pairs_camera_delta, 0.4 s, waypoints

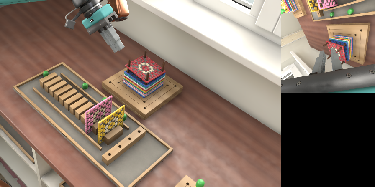R -71 -143 999, 54 80 26, -59 13 80, 16. Camera 1593, 11 -71 -70

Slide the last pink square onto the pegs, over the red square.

position x=-25 y=+78 z=-58 rotation rx=+18.8 ry=-13.0 rz=+16.1
